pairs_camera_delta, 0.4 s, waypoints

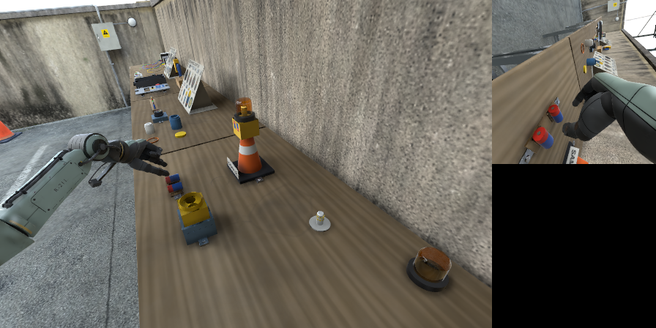R -291 14 836, 71 42 56, -36 -46 81, 27, tips 19 24 149, 20 89 150, 8 52 90, -13 49 80. Base. Camera 503, -9 -84 -53

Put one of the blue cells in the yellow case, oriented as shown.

position x=+0 y=+12 z=+11 rotation rx=+0.7 ry=-1.1 rz=-1.6 thumb thumb_x=+0 thumb_y=+1 thumb_z=+0 index index_x=+0 index_y=+0 index_z=+0 middle middle_x=+0 middle_y=+0 middle_z=+0 ring ring_x=+0 ring_y=+0 ring_z=+0
